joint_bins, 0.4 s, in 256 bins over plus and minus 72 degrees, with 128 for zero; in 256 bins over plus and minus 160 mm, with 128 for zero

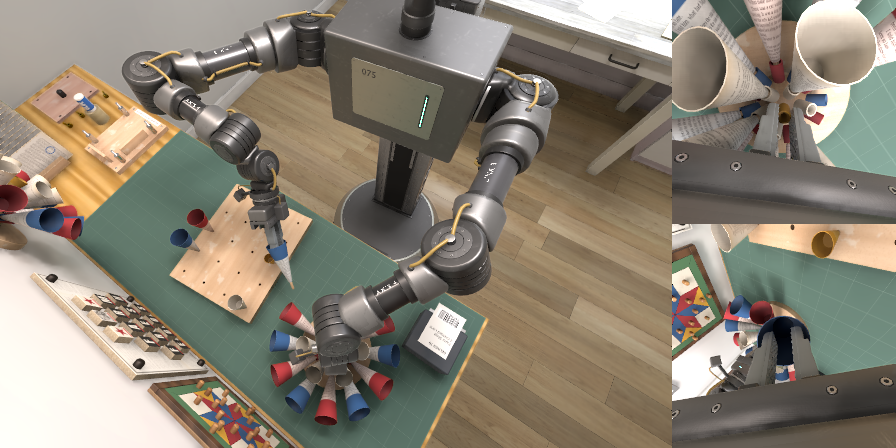R joints 100 36 -100 128 -56 -30 67, 531 -115 189, 54 39 -75, -76 -17 -63, 18. L joints 95 4 -117 50 -66 22 82, 673 121 82, 5 -9 -99, -86 -51 0, 14. Torso joints 714. Base. Camera 665 190 925, -32 -25 -91, -49 87 -7

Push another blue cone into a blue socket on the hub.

108 114 129 122 144 101 149 46 128 128 128 128 128 128 128 22 127 128 128 128
